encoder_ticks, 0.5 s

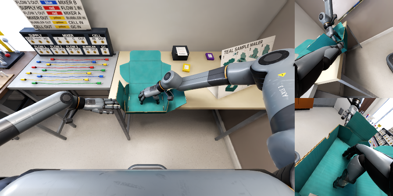R joints 80 45 -117 84 -21 22 91, 512 -13 877, 0 2 -100, 7 100 2, 84, tips 17 -6 123, 28 95 125, 6 95 124, -17 97 121. L joints 1 74 -26 117 105 -43 -60, 430 244 887, 6 -18 -98, -31 93 -19, 27, tips 58 -103 74, 33 -142 98, 6 -152 102, -22 -142 101. Torso joints 738. Base. Head 0 55. Camera 118 1 1482, 57 0 -82, 0 -100 0
2961,2558,718,3002,1811,2303,3086,84,17,-6,123,28,95,125,6,95,124,-17,97,121,2060,2892,1752,3377,3245,1559,1369,27,58,-103,74,33,-142,98,6,-152,102,-22,-142,101,738,0,0,2048,2048,2675

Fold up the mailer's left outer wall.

2930,2550,729,2981,1815,2313,3061,69,17,0,124,28,95,125,6,96,125,-17,97,121,2148,2841,1727,3304,3257,1440,1308,27,58,-103,74,33,-141,98,6,-153,101,-22,-145,96,737,0,0,2048,2049,2675
